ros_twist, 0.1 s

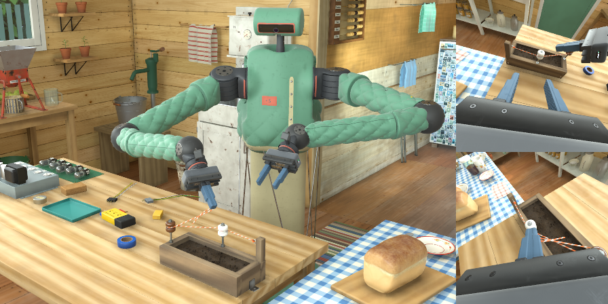R 987 -210 177, 67 42 -61, 53 -85 0, 0. L 883 -47 212, 72 -45 -53, -53 -85 0, 50. Camera 2538 -33 806, -95 -8 -29, -8 100 0

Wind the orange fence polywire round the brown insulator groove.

right_twist: {linear: {x: -0.163, y: -0.068, z: -0.040}, angular: {x: -0.01, y: 0.07, z: 0.03}}
right_gripper: {position: 0.000}
left_twist: {linear: {x: 0.000, y: 0.001, z: 0.000}, angular: {x: 0.00, y: 0.00, z: 0.00}}
left_gripper: {position: 0.050}
